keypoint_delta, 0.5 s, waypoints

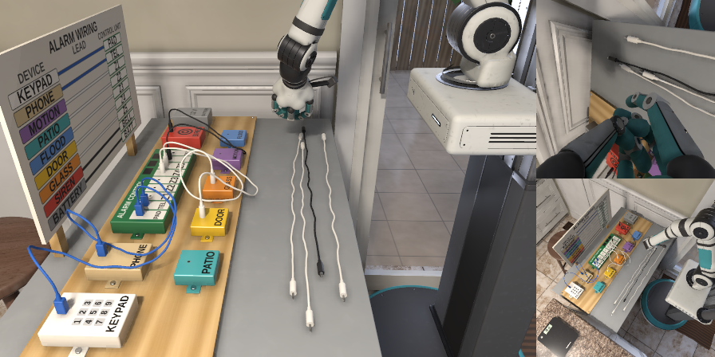R 58 425 1115, -1 80 60, -70 42 -58, 21, tips 0 32 87, 14 -5 146, -4 -9 126, -8 11 147, 18 4 104. Base. Camera 1377, -1 49 87, 100 1 0

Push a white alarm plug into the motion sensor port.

R513563532526490505521501502t500496513i500500500m492493486r500500500l502502490 B500500500
